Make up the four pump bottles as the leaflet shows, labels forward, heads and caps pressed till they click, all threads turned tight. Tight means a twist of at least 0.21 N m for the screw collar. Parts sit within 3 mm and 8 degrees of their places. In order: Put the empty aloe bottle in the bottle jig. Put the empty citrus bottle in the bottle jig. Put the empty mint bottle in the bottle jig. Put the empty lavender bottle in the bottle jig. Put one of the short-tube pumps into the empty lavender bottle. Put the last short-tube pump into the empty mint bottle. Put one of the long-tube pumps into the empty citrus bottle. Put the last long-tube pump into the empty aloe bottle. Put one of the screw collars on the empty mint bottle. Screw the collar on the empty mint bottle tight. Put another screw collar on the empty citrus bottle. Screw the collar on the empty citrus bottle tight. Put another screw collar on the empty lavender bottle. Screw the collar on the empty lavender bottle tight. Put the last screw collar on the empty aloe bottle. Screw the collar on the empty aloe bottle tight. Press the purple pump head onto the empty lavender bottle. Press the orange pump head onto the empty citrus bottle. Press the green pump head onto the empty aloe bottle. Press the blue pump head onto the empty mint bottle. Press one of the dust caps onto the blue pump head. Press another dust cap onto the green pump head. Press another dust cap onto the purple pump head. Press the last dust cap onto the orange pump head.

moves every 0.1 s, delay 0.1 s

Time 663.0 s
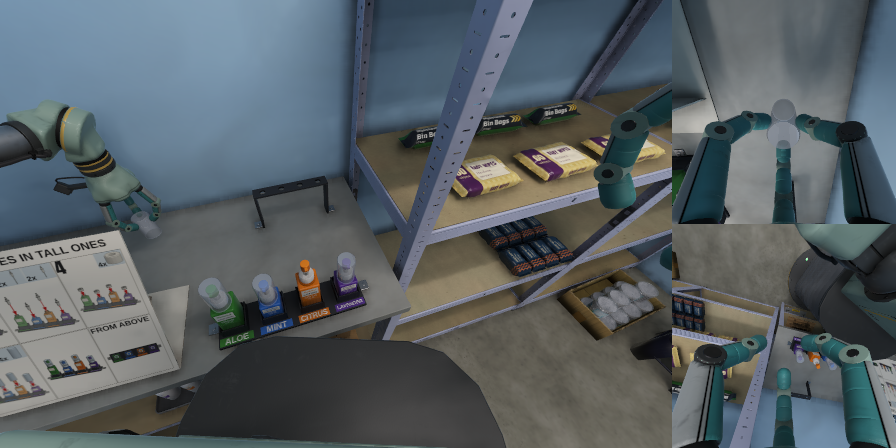C549 R557534280500600500400500494045t500469647i526515646m474515646e621497264 L383620354500600500430500571032t500524645i522488645m480488645e372546287

L580467468499506500500
L580467468499507499500
L580468467499507499500
L580468467500507499500i473515484m526516484
L580468467500506500500
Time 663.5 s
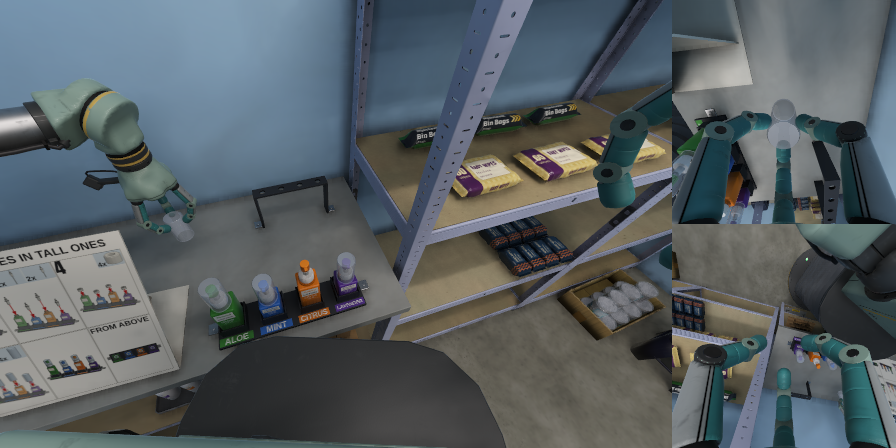C549 R557534280500600500400500494045t500469647i526515646m474515646e621497264 L414608343500600500436500577032t500524645i522488645m480488645e372538286

L580469468499506500500
L580470468499506500500e535477532
L580471468499507499500
L580471467500507499500
L581472467500507499500
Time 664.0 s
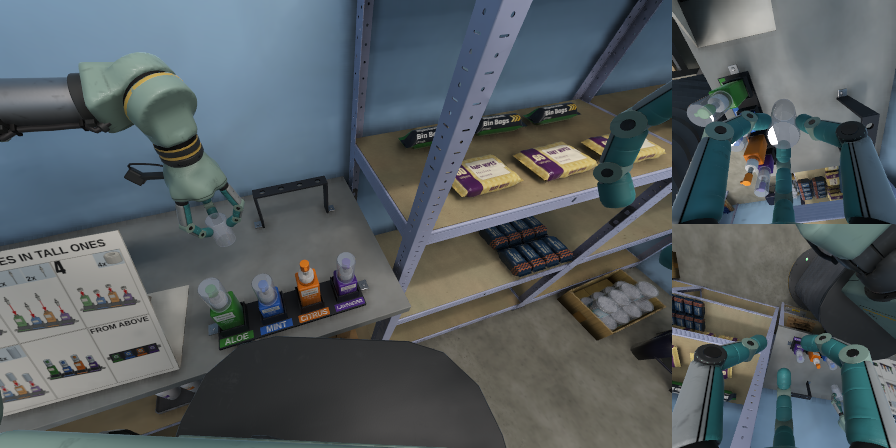C549 R557534280500600500400500494045t500469647i526515646m474515646e621497264 L445596332500600500443499582032t500524645i521488645m480488645e382530296

L581473467500506499500
L578477468499506500500
L574481469499506500500
L560492474
L543503481500504499500
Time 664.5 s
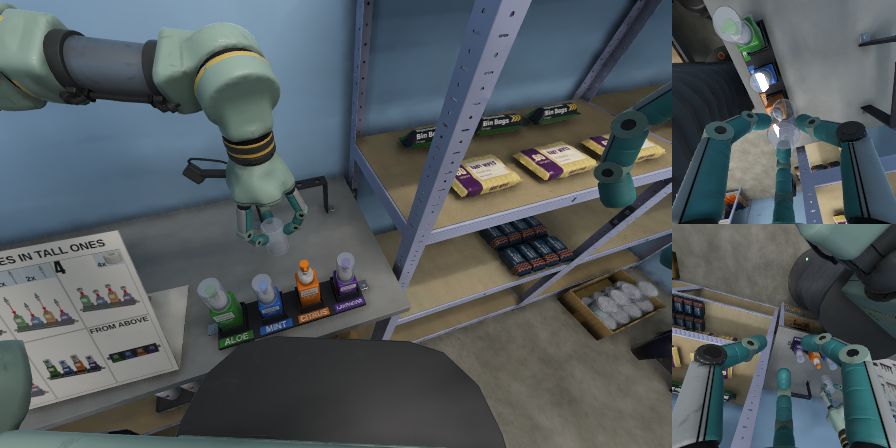C549 R557534280500600500400500494045t500469647i526515646m474515646e621497264 L475587321499600500450499586032t500523645i521488645m480488645e404523310

L525509488
L511510494
L503507497
L500505498
L499504499
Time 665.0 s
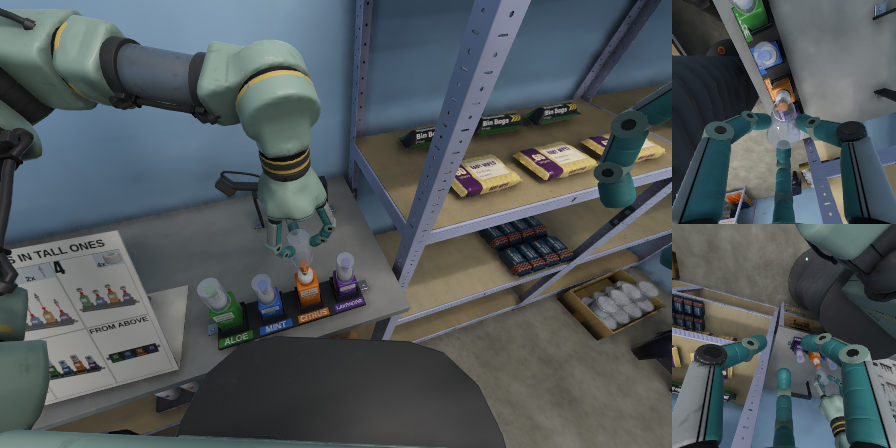C549 R557534280500600500400500494045t500469647i526515646m474515646e621497264 L484590317500600500452500588032t500523645i521488645m480488645e414524316

hold
L499501499
L499500499
L499500499
hold
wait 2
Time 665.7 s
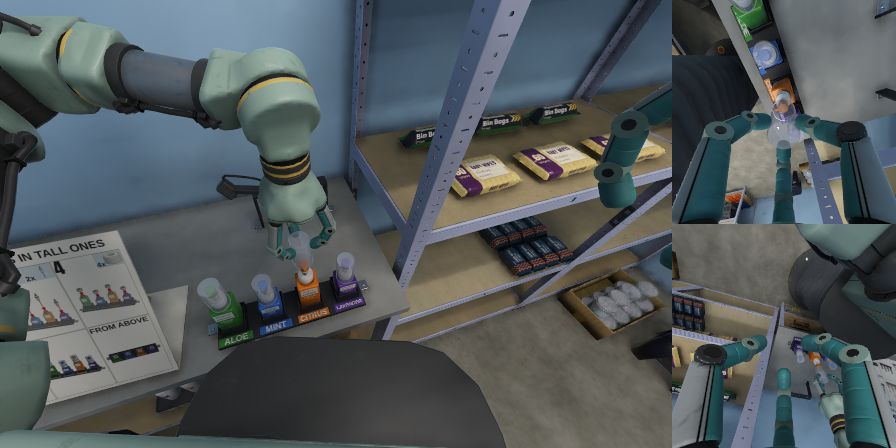C549 R557534280500600500400500494045t500469647i526515646m474515646e621497264 L484591317500600500452500588032t500523645i521488645m480488645e414525316

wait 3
L498500498
hold
hold
L498499499i472514484
hold
hold
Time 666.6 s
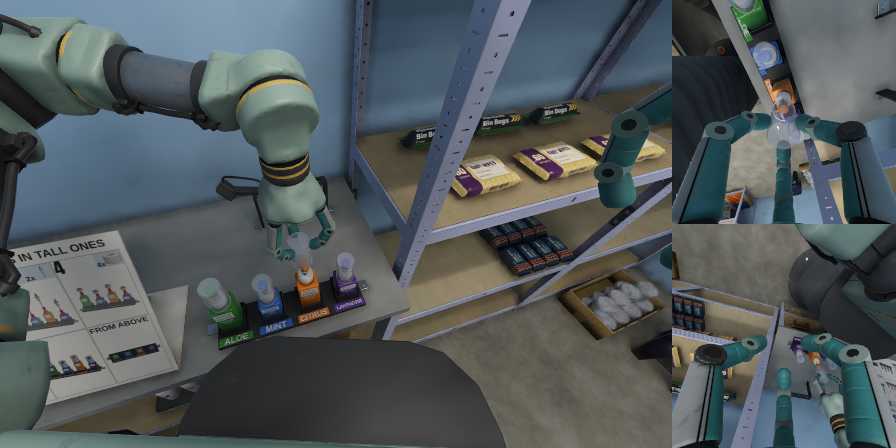C549 R557534280500600500400500494045t500469647i526515646m474515646e621497264 L483592317500600500452500588032t500523645i521487645m480488645e414525316

Lt500483492i477512487m522513488
Lt500486494i481510490m518511491
L500500499500500501500
L502502499501500501500
L502508499501500502500m519511490
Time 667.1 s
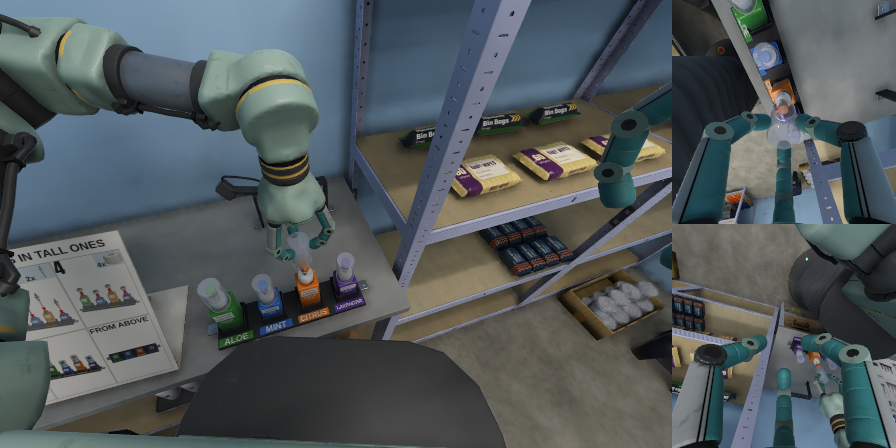C549 R557534280500600500400500494045t500469647i526515646m474515646e621497264 L483592317500600500452500588032t500524646i521487646m479488646e414525316

L501516498
L500525498
L500532498e503518507
L499534499t500484493i480512489m521511489
L499529499t500482492i478513488m523512488
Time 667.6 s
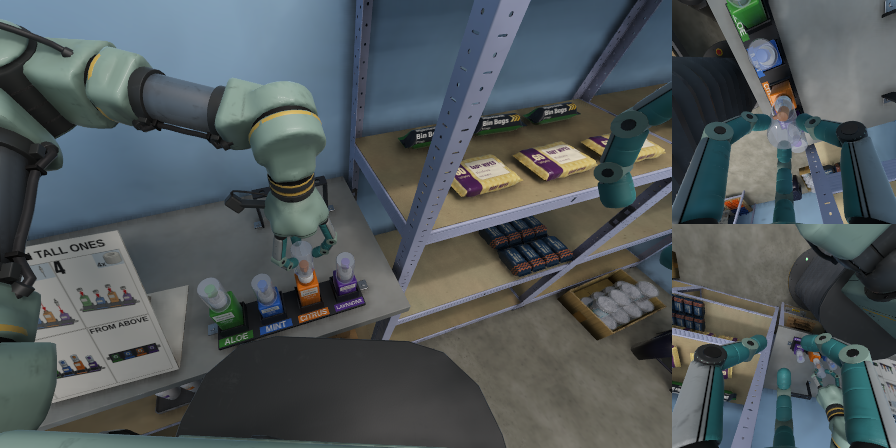C549 R557534280500600500400500494045t500469647i526515646m474515646e621497264 L484600317498600501452498588033t500524646i521487645m479488646e416528318

L499521499
L499514498
L500511498
L499509498t500481491i477514487m524513487
L499508499i476515486m525513486
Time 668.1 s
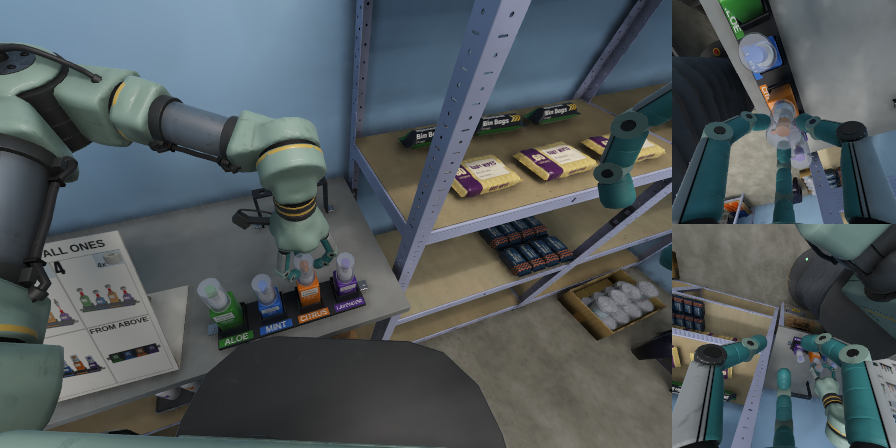C549 R557534280500600500400500494045t500469647i526515646m474515646e621497264 L484608317498600501452498588033t500524646i521486645m479488646e417534319

L499508499t500480490i475516485m526514485
L499507499t500478489i472517483m528515483
Lt500477488i471518482m529516482
L499506499500500500500t500475487i470518480m530516481
Li469519480m530517481
Lt500474487i469520479m531517480
Lt500474486i468520478
